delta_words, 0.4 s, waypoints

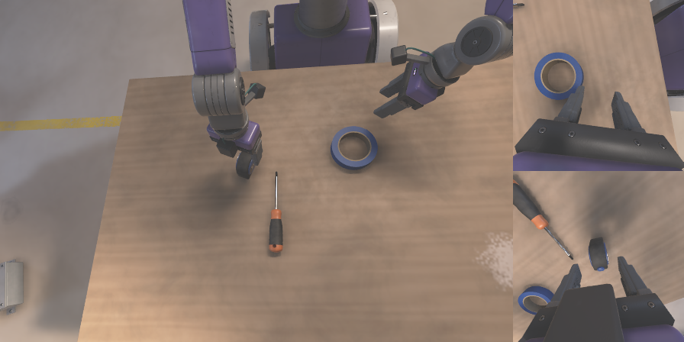R -104 560 226, -2 100 -5, -92 0 39, 68. L 235 570 342, -39 92 11, 37 5 93, 50. Camera 1122, -12 95 30, 99 12 0

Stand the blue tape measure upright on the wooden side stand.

R left 1 down 74 ccw 1 L right 0
